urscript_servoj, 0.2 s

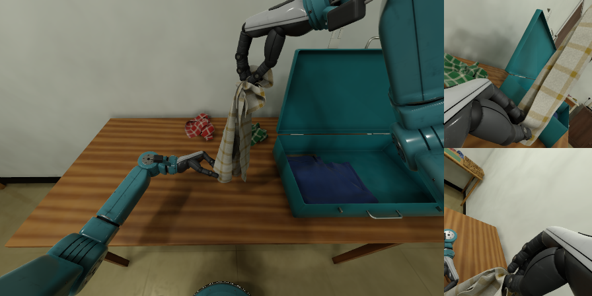R joints 90 26 -38 107 74 -90 19, 495 -55 452, 16 20 -97, 61 75 26, 0, tips 15 37 123, 21 54 124, 4 51 125. L joints 33 17 -24 78 102 -67 2, 470 19 143, -52 -83 -20, -84 53 -1, 0, tips 15 -38 126, 22 -52 126, 4 -53 126. Torso joints 285. Base. Head 0 46. Camera 158 0 582, 70 0 -72, 0 -100 0
servoj([1.5625, 0.4549, -0.6661, 1.8606, 1.2940, -1.5706, 0.3320]) # right
rq_move(254) # right
set_thumb([0.015, 0.037, 0.123]) # right
set_index([0.021, 0.054, 0.124]) # right
set_middle([0.004, 0.051, 0.125]) # right
servoj([0.5737, 0.2969, -0.4184, 1.3645, 1.7848, -1.1736, 0.0358]) # left
rq_move(255) # left
set_thumb([0.015, -0.038, 0.126]) # left
set_index([0.022, -0.052, 0.126]) # left
set_middle([0.004, -0.053, 0.126]) # left
set_torso([0.285])
set_base([0.000, 0.000, 0.0000])
set_head([0.0003, 0.7970])

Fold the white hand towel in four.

rq_move(255) # right
set_thumb([0.016, 0.043, 0.122]) # right
set_index([0.021, 0.052, 0.123]) # right
set_middle([0.004, 0.048, 0.124]) # right
set_thumb([0.015, -0.043, 0.125]) # left
set_index([0.022, -0.049, 0.125]) # left
set_middle([0.004, -0.051, 0.125]) # left
set_head([0.0003, 0.7957])
